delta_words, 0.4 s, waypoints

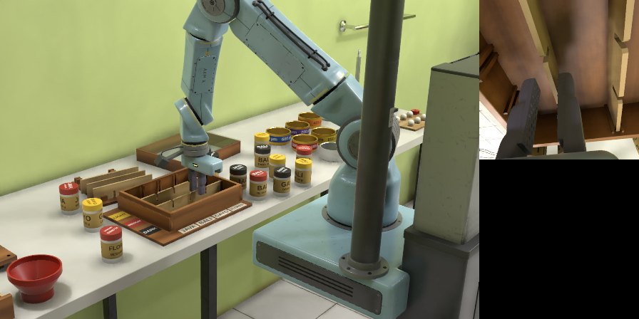R -101 639 1511, 0 100 -1, -74 0 67, 18. Base. Camera 1453, 1 35 94, 100 -1 0

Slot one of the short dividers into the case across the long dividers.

R left 58 up 34 away 11 cw 3
